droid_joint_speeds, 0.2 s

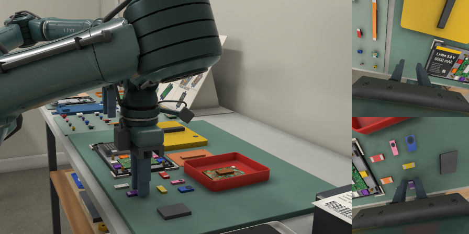R joints 114 37 -113 123 -77 73 -100, 355 -119 28, 0 0 -100, 0 -100 0, 22. L joints 111 58 -101 116 -77 91 -123, 399 241 84, 0 0 -100, 0 -100 0, 32. Torso joints 244. Base. Camera 118 -780 341, 41 88 -25, 91 -42 2

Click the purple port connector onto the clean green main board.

[-0.03, -0.01, -0.02, -0.02, -0.03, -0.02, -0.01, 0.80, 0.00, 0.00, 0.00, -0.01, 0.00, 0.00, 0.00, 0.71, 0.000, 0.000, 0.000, 0.00]
